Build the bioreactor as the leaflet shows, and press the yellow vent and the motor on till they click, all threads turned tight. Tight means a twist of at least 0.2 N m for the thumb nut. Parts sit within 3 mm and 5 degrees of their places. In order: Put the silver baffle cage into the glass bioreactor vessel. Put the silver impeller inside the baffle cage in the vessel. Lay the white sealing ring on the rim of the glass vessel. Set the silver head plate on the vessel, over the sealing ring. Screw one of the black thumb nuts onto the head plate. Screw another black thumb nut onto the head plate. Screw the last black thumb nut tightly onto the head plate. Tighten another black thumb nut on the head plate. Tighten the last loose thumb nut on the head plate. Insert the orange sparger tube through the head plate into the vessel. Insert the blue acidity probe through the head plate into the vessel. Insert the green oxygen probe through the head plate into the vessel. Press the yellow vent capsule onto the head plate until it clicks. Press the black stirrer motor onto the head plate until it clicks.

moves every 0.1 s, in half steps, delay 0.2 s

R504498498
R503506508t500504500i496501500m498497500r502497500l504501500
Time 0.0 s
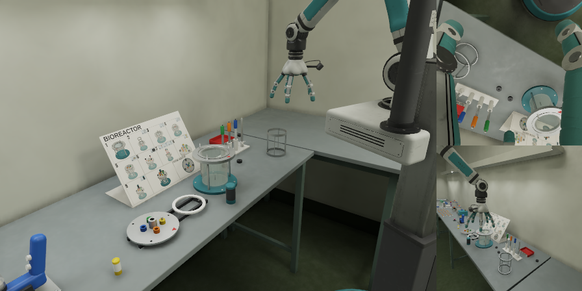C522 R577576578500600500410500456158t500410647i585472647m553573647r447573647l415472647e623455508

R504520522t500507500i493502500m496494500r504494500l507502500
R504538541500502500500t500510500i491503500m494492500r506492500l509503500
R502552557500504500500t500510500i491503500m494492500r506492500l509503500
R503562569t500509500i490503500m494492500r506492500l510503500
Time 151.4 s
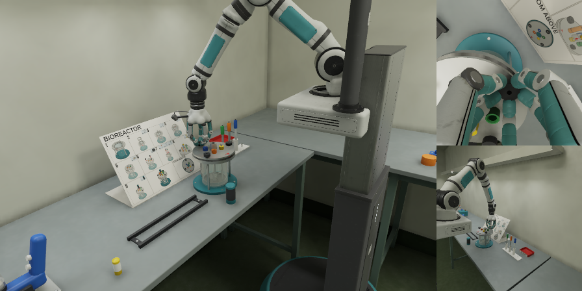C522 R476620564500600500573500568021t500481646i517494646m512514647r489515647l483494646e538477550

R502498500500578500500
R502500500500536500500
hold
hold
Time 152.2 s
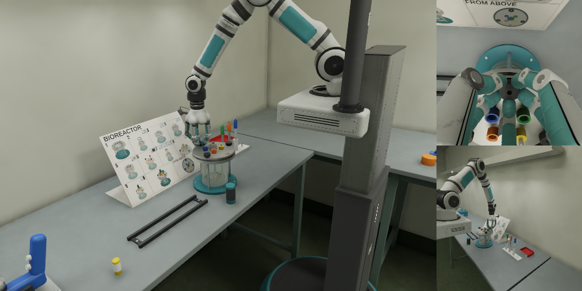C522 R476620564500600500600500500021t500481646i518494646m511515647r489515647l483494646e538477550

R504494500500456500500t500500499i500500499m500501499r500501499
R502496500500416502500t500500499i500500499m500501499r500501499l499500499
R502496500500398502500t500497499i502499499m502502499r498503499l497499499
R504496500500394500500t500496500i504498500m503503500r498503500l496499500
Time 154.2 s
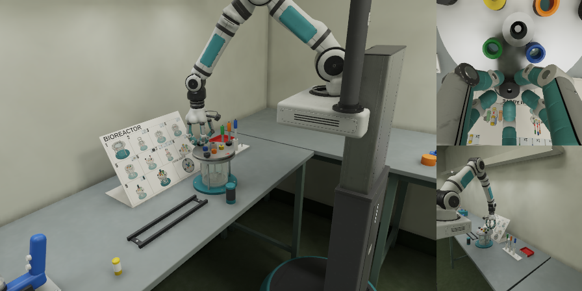C522 R476619564501600500401501485033t500476646i523492646m514520647r486520646l476493647e539477550

R504498500500394500500
R504498500500394500500
R502498500500394500500
R502498500500394500500
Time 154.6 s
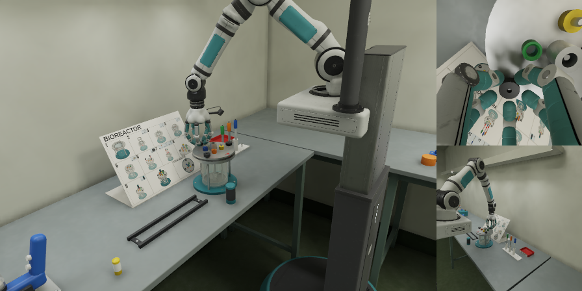C522 R476619564501600500442501419033t500476646i523492646m514520647r486520646l476493647e539477550

R504498500500394500500
R504498500500394500500
R502498500500394502500
R502498500500394502500
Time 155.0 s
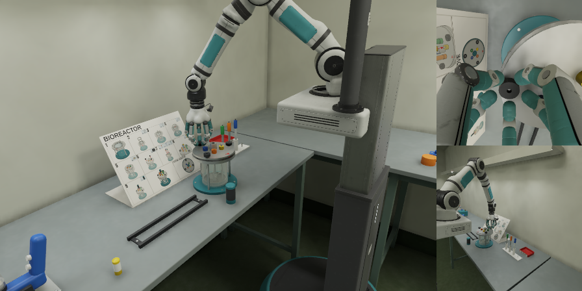C522 R476619564500600501517500401033t500476646i523492646m514520647r486520646l476493647e539477550

R504496500500394500500
R504496500500420500500
R502498500500464500500
hold
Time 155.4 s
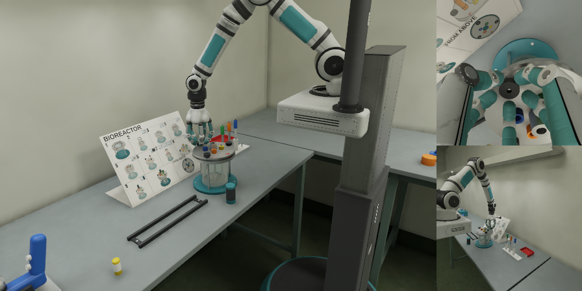C522 R476619564500600500582500443033t500476646i523492646m514520647r486520646l476493647e539477550

hold
Rm500499500
R504500500t500503501i497501501m498496500r502497501l504501500
Rt500504501i496501501m497495500l505501500
R502502502t500505500i495502500m497495500r503496500l505501500
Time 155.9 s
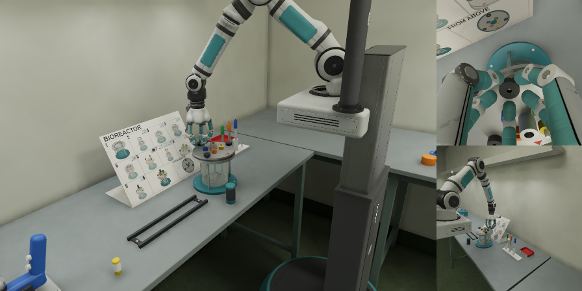C522 R476619564500600500590500457033t500476646i523492646m514520647r486520646l476493647e539477550

R502502502498506502500t500506500i494502500m496495500r504495500l505502500
R502502500498544502500t500504500i494502500m499499500r504495500l505502500
R504500500500584500500t500502499i496501498m497496498r502496498l504501498
R504502500500602498500t500507495i490503493m492491493r505491493l510502494
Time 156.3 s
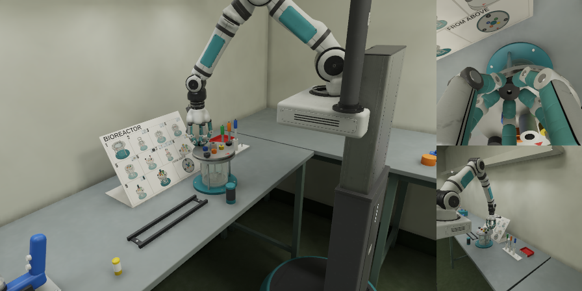C522 R476620564499600500588500452024t500481647i519494648m512516648r488517648l481494647e538477550

R504502500500606500500t500511493i485506490m489486490r509486490l515504491
R504500500500608500500t500512493i484506490m488486489r510485490l516505490
R504498500500606500500m489486490r510486491
R502498500500606500500
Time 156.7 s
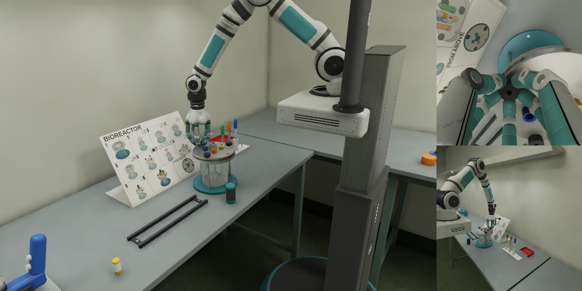C522 R476620564500600500540500408022t500481646i518494646m512515647r489516646l482494646e538477550

R502498500500606500500
R502498500500606500500
R502498500500606500500
R502498500500606500500
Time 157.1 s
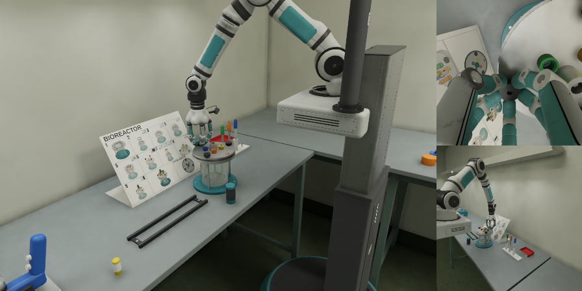C522 R476620564500600500463500407021t500482646i518494646m512514646r489515646l483494646e538477550

R502498500500606500500
R502498500500608500500
R502498500500608500500
R502498500500606500500
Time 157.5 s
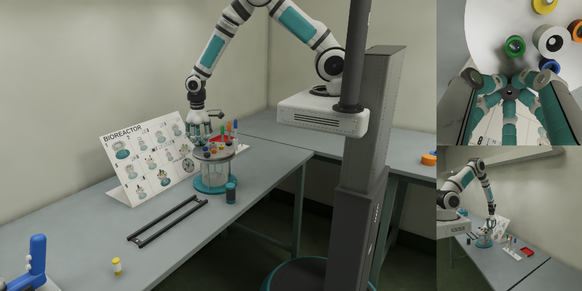C522 R476620564501600500404501471021t500482646i518494646m512514646r489515646l483494646e538478550

R504498500500606500500
R504498500500606500500m488487490r510487491l515504491
R502498500500606500500
R502498500500606500500
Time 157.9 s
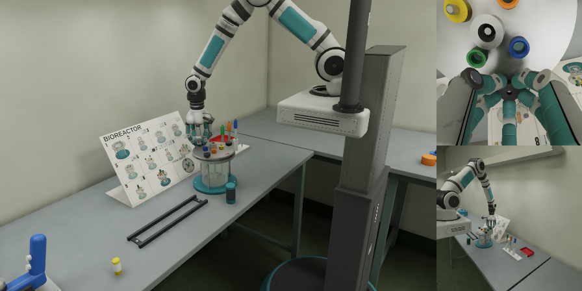C522 R476620564501600500408501539021t500482646i518494646m512514646r489515646l483494646e538478550

R504498500500606500500
R504498500500606500500
R504498500500606500500
R504498500500606500500
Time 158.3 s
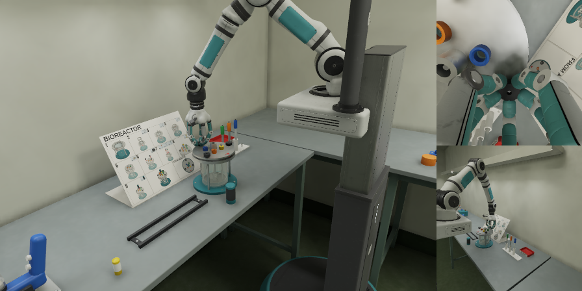C522 R476620564501600499463501593021t500482646i518494646m511515646r489515646l483494646e538478550

R504498500500606500500
R504498500502606500500
R504498500502606500500
R504498500500606500500
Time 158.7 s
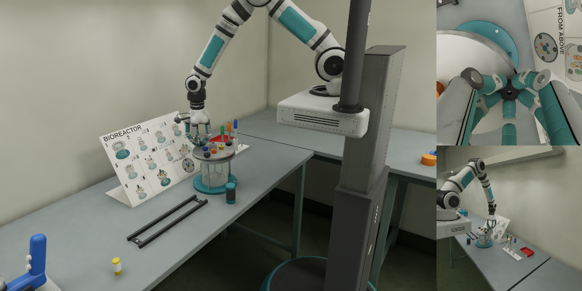C522 R476620564500600499540501592021t500482646i518494646m511515646r489515646l483494646e538478550

R504498500500608502500
R504498500500606500500
R502498500500578500500
R502498500500536500500
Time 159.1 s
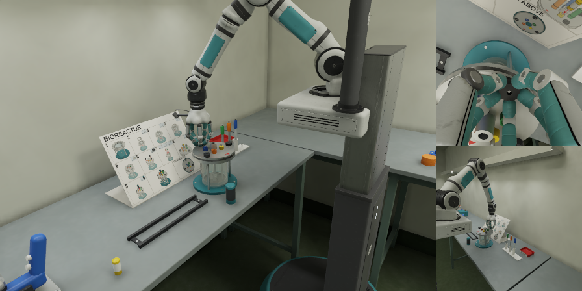C522 R476620564500600500594500535021t500481646i518494646m511515646r489515646l483494646e538477550

Ri484504491m489487491l515506492
hold
Rm490487491r510488491l514506492
Rt500505497i493502496m495494496r505494496l507503496
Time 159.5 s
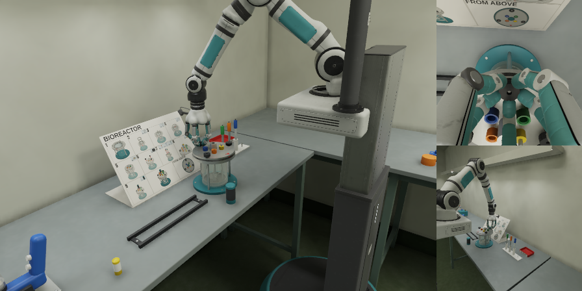C522 R476620564500600500600500500021t500482646i518494646m511515646r489515646l483494646e538477550

R504496500t500499500i500501500m499500500r500499500l501500500
R504494500i501500500m500501500r499500500l500499500
R504490500r500501500l499500500
R504490500500474500500t500500499i500500499m500500499r500501499l499500499
R502492500500430500500t500499499i501500499m501501499r499501499l499500499
R502496500500402500500t500496500i503499500m502503500r498503500l497499500
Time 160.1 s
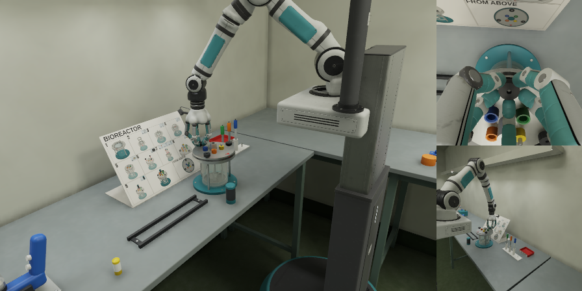C522 R476620564500600500600500501025t500479647i520494647m512516647r488516647l481493647e539477550

R502498500500394500500t500497500i504499500l497499500
R502500500500394500500m502503500
R502498500500394500500t500499500i502499500l498500500
R504498500500394500500m501501500
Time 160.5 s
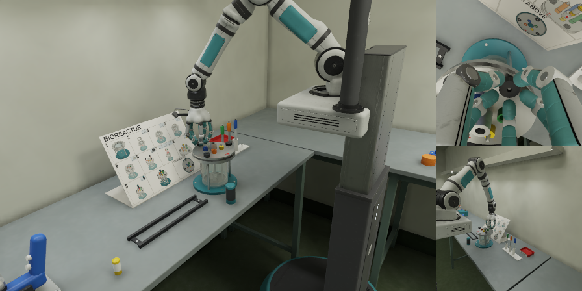C522 R476619564500600500580500560030t500477646i522493646m513518646r486519646l479492646e539477550

R504498500500394500500
R504498500500392500500
R502498500500392500500
R502498500500394500500
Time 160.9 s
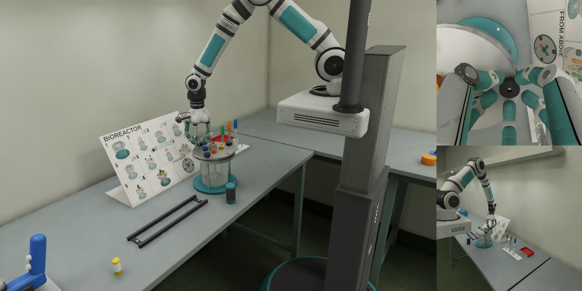C522 R476619564501600500504500600032t500476646i524492646m514520646r486519646l477492646e539477550

R502498500498394500500
R504498500498394500500
R504498500500394500500
R504498500500394500500
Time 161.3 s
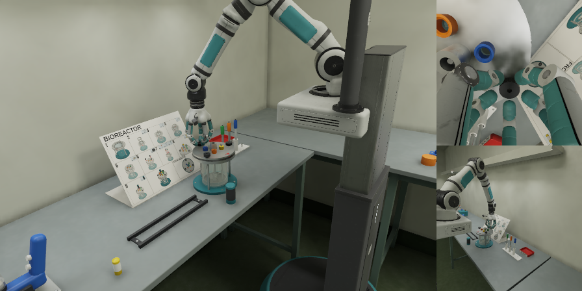C522 R476619564501600500431500572032t500476646i524492646m514520646r486519646l477492646e539477550

R502498500500394500500
R502498500500394500500
R502498500500392500500
R504498500500392502500
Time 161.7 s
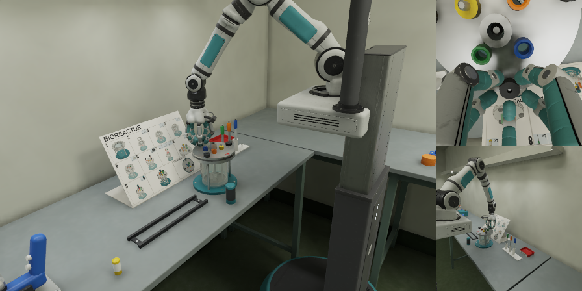C522 R476619564500600500400500501032t500476646i524492646m514520646r486519646l477492646e539477550

R504498500500394502500
R502496500500394500500
R502496500500394500500
R502498500500394500500
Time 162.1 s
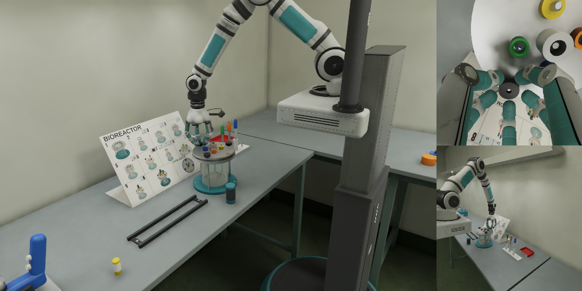C522 R476619564500600500423500436032t500476646i524492646m514520646r486519646l477492646e539477550

R504498500500394500500
R504498500500392500500
R502498500500394500500
R502498500500422502500
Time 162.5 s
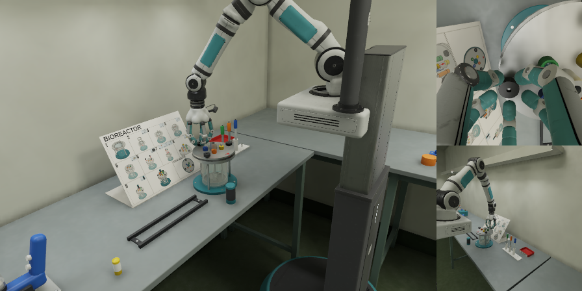C522 R476619564500600500491500400032t500476646i524492646m514520646r486519646l477492646e539477550

R504498500500464502500
hold
hold
hold
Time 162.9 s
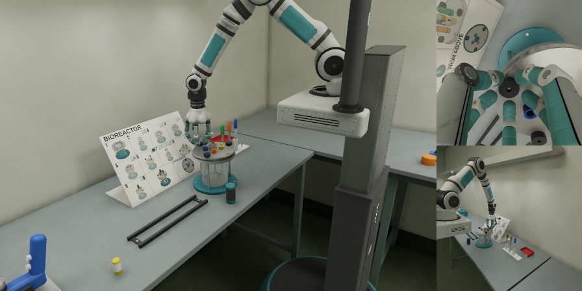C522 R476619564500600500545500411032t500476646i524492646m514520646r486519646l477492646e539477550

R502502502t500503500i497501500m498498500r502497500l503501500
R500504502500500498500t500504500i496501500m497497500r503496500l504501500
R500504500i496501500m497496500
R502504500500508500500t500504500i496501500m497496500r503496500l504502500
R504504500500544500500t500504500i496501500m501500500r500499500l504502500
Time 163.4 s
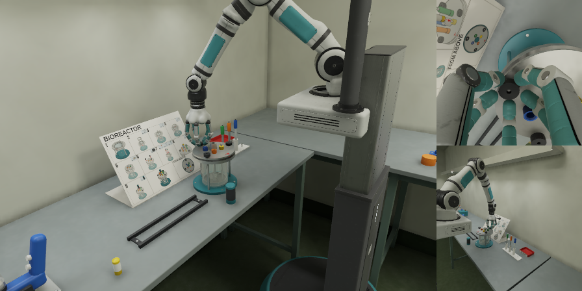C522 R476620564500600500546500411028t500478646i522493646m513518646r487518647l479493646e538477550

R504502500500582500500t500500501i501500500l504502500
R504500500500602500500t500502499i496502498m496496498r503495497l504501498
R504500500500606500500t500508495i488505493m490488492r509488492l511502493
R504500500500606500500t500514492i480508488m485482488r513482488l519504488
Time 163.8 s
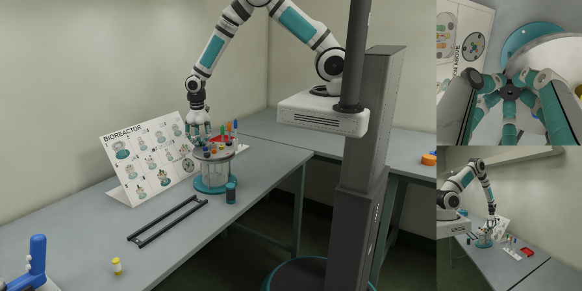C522 R476620564500600500506500400025t500480647i520493647m514517647r488516647l482495647e538478550

R504498500500606500500t500515491i478508486m485481486r514481486l521504487
R504498500500606500500i479508487m486482487r513482487
R504498500500604500500
R504498500500604500500
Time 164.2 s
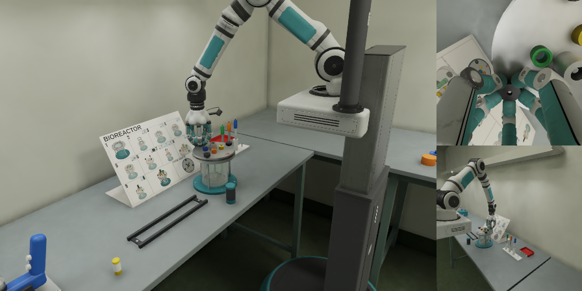C522 R476621564500600500433500426020t500482646i518493646m511515646r490514646l483496646e538478550

R504498500500606500500i480509488l521503488
R502498500500606500500
R502498500500606500500
R502498500500606500500
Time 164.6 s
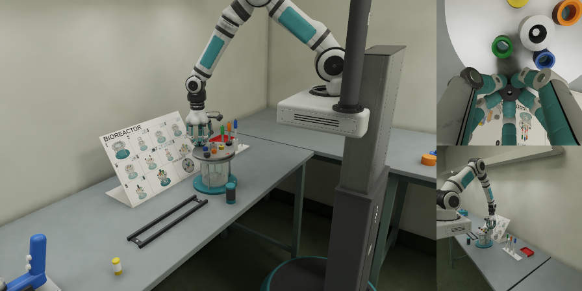C522 R476621564500600500401500485020t500482646i518493646m511515646r490514646l483496646e538478550

R502498500500606500500
R502498500500606500500
R502498500500606502500i480510487m488483488r513484488l521503487
R502498500500606502500
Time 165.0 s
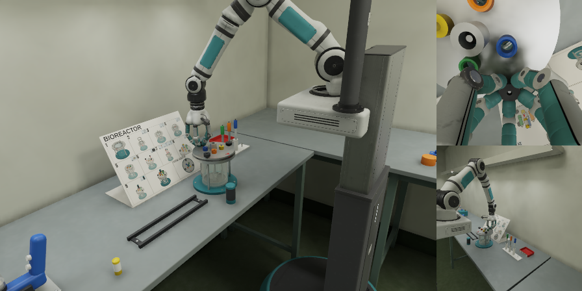C522 R476621564500600500426501567020t500481646i518493646m511515646r489514646l483495646e538478550

R502498500500604500500
R502498500500594500500
R502498500500584500500t500515491r513483488l521502487
R500498500500576500500
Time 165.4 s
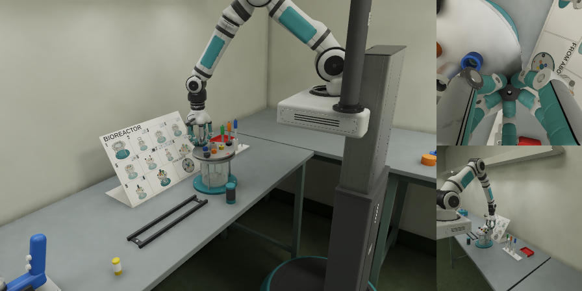C522 R476621564500600500485500599020t500481646i518493646m511515646r490514646l483495646e538478550

R500498500500570500500
R502498500500562502500i480511487l522501488
R502498500500554502500
R500498502500548500500
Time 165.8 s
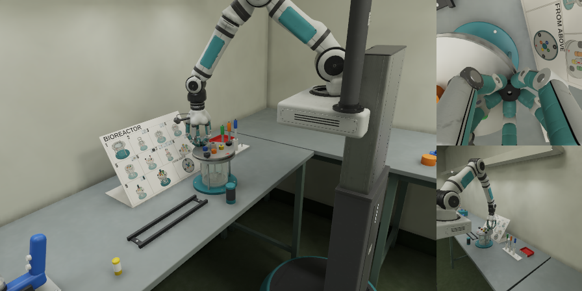C522 R476621564500600500542500591020t500482646i517493646m511515646r490514646l483495646e538478550

R500498502500540500500
R502498502500524500500i481512487r511482488l522500487
hold
hold
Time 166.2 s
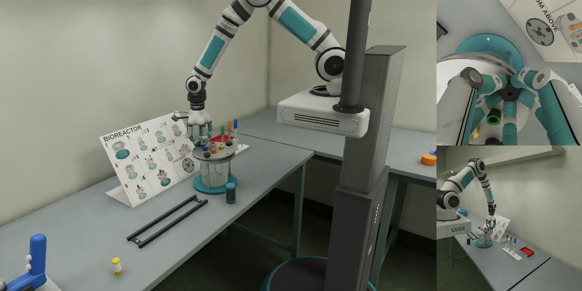C522 R476621564500600500571500570020t500482645i517493646m512514646r491515646l483495646e538478550

hold
R502498500
hold
Ri481513487m486484488l522499487
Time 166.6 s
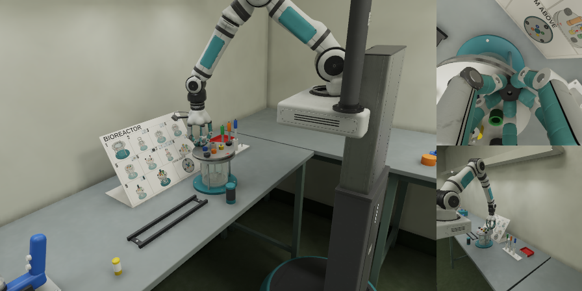C522 R476621564500600500574500568020t500482645i517493646m512514646r490515646l483495646e538478550

hold
hold
hold
hold
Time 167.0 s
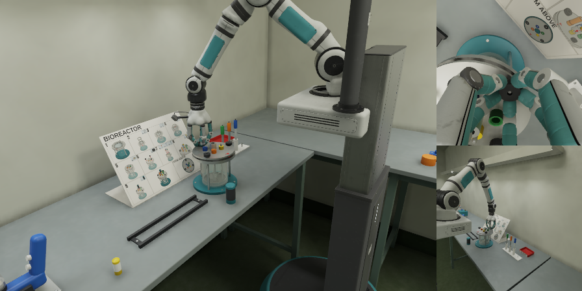C522 R476621564500600500574500568020t500482645i518493646m511515646r490515646l483494646e538478550

hold
Rt500513493i483511489m488486490r509484490l518502489
Rt500505497i493505496m495494496r504493496l508501496
Rt500499500i500500501m501500500r501500500l500499500
Ri501500500r500501500l500499500
Rm500501500l500499500
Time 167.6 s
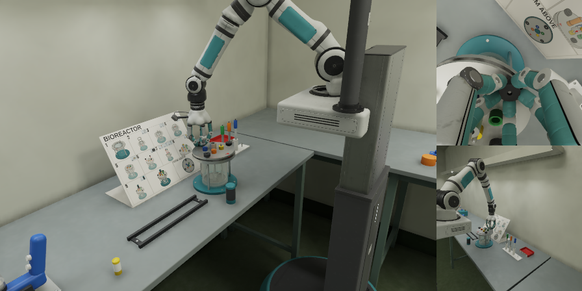C522 R476621564500600500573500568022t500481646i518493646m512516646r489515646l482495646e538478550

Rt500500499i501500499r500500499l500499499
Rt500498499i502500499m501502499r499501499l499498499
Rt500497499i503500499m502502499r498502499l498498499
R504498500t500497500i502500500r498502500l498498500
Rt500499500m501501500r499501500l499499500
Rt500499501i501500501m500501501r499502501l498500501
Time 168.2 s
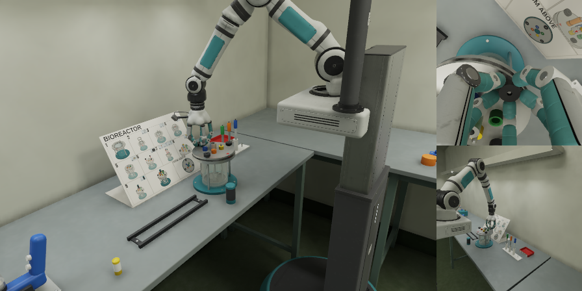C522 R476621564500600500574500568027t500478645i521492646m513518646r488517646l480493645e538478550

Ri501500501m500501501r499502501
Rl498500501
Ri501500500r499501500
Rt500499501
Ri499501500m499499500r500499500l500501500
Rt500503500i496502500m497497500r503496500l504502500
Rt500505500m497496500
Rt500505500i495502500m497496500r503496500l505502500
Rt500505500i495502500m497496500r503496500l505502500
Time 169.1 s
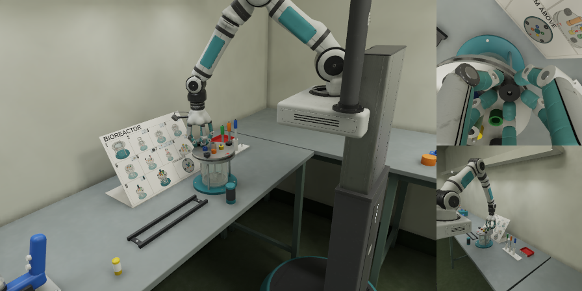C522 R476621564500600500574500568031t500476647i522493647m513519647r486519647l478493647e538478550

Rt500501500i500500499m500499500r503496500l502501500
Rt500504497i493502496m496494496r504494496l507502496
Rt500510494i484505491m491487491r509488491l515505491
R502498500500502500500t500513493i481506489m489484489r510486489l517506489
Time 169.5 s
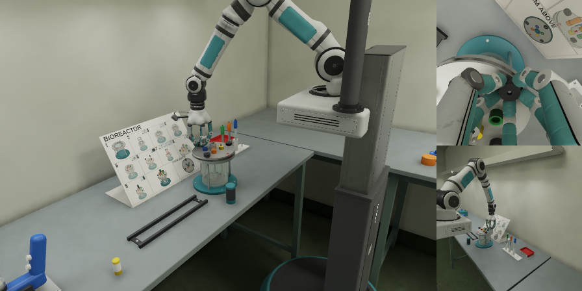C522 R476621564500600500574500568023t500480647i520494647m512516647r489515647l482494647e538478550

R502498500500518500500t500511494i483506491m490487491r509488491l515505491
R502496500502538502500t500511495l515504492
R502496502502548502500i484507491r508487492l515503492
R502496502500550500500t500512494i483509490m488486490r508484491l517503491
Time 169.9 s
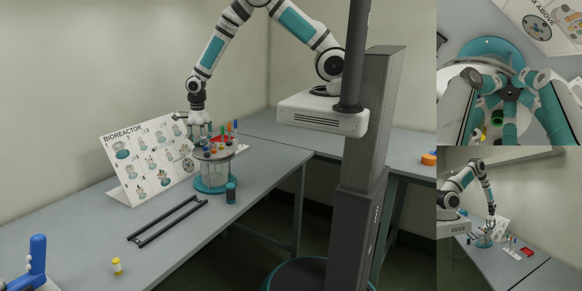C522 R476621564500600500580500561021t500481646i518493646m511515646r491515646l483495646e538478550

R502496502500550500500t500513493i481511488m485485488r507482489l519502489
R502496502500550500500t500515491i479512486m483484486r508479487l522501487
R502496502500540500500i480513486m483485487r507479487
R502496502500526500500l522500487
